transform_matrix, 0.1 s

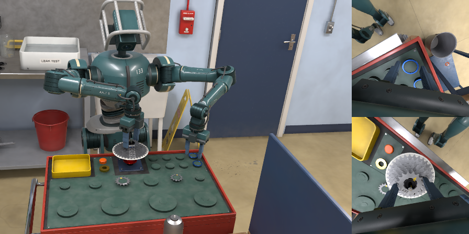R 440 -63 1076, 0 0 -100, -65 76 0, 66. L 451 226 984, 1 0 -100, 75 66 0, 51. Base. Camera 1816 -495 1898, -82 37 -43, 37 92 9
right matrix: -0.762 -0.648 -0.001 0.440 -0.648 0.762 -0.002 -0.063 0.002 -0.001 -1.000 1.076; gripper: 0.066
left matrix: -0.661 0.751 0.008 0.451 0.751 0.661 -0.005 0.226 -0.009 0.003 -1.000 0.984; gripper: 0.051
base: 0.000 0.000 0.000

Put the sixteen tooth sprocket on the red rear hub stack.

right matrix: -0.762 -0.648 -0.003 0.439 -0.648 0.762 -0.002 -0.063 0.003 0.001 -1.000 1.074; gripper: 0.056
